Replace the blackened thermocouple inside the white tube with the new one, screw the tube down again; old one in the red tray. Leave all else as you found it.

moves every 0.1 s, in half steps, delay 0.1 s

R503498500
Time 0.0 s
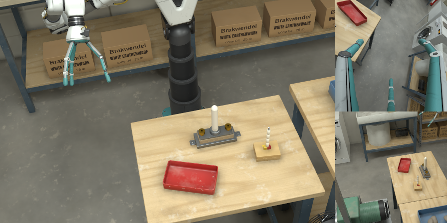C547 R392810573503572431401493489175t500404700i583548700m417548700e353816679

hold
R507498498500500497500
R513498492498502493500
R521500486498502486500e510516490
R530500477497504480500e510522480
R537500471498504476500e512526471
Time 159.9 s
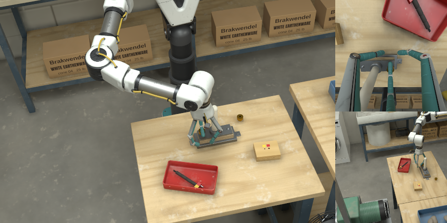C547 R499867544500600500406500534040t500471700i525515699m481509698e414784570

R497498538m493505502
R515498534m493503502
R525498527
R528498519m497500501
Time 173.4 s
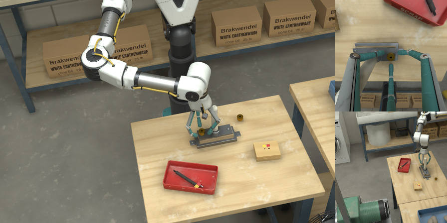C547 R498868556500600500406500534046t500471700i525515699m474515699e411785570

R502502501500508500500t500509499i493496500m507496500
R502502501499510502500t500512500i490494500m510494500
R502500504499516502500t500511500i490494500m510494500
R502498504500542500500t500501500i498499500m503498500
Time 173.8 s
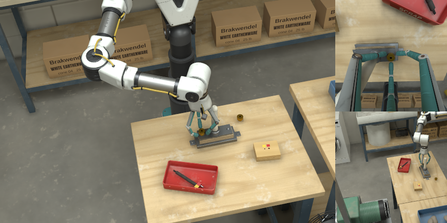C547 R498868556500600500407500537030t500480699i519511699m481511699e411785571

R500498503500572500500t500506497i493496497m507496497
R500498503500596500500t500513495i483491493m515491493
R500498503500610500500t500518494i478488491m520488491e496506502
R500498503500614500500t500517494
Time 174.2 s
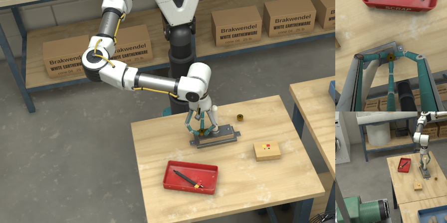C547 R498869556500600500432500573020t500483698i514508698m486508698e411787571

R500496503500610500500t500510496i487493495m512493495
R500496503500578500500t500511496i486493494m512491495
Rt500513496i483492494m515490494
Rt500511497i485493495m513491495
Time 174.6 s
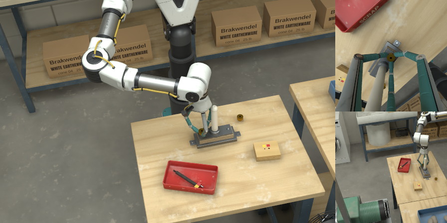C547 R499869556500600500479500598020t500483698i515508698m486508698e411788571

Rt500510497i487494495m512492495
hold
Rm512493495
R500496503499498502500t500505499i494496498m506496498
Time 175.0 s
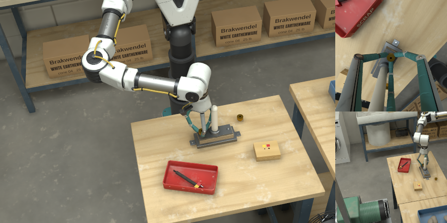C547 R499869556500600500485500599020t500483698i514508698m486508698e411788571

R500496503499494502500t500500501i500499500m501500500
R500498503500472500500t500499500i501500500m499500500
R500498503500438500500t500499500i501501500m499501500
R500498503500408500500t500499499i501501500
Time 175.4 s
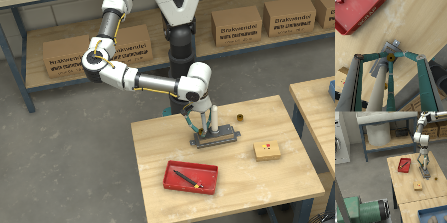C547 R498868556500600500476500597024t500481699i515509699m484508699e411787571

R500498503500390500500
R503498502500384500500
R503498502500380500500
R503498502498400499500
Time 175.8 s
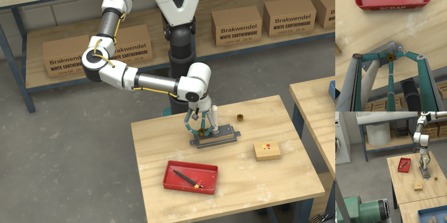C547 R498868556500600500422500563026t500480698i516510699m484509699e411786571

R500498503500438500500
Rt500501500
hold
hold
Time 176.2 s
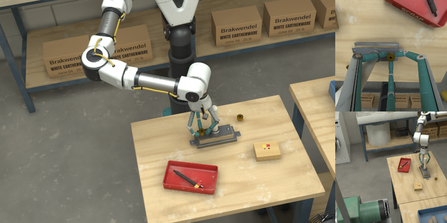C547 R498868556500600500405500532026t500480698i516510699m484509699e411785570

hold
R502498501498504499500t500497501i498498501m503499501
R502498501498508499500
R502498501500510500500i497498501m503499501
R502498504500516500500t500503499i496498498m504498498
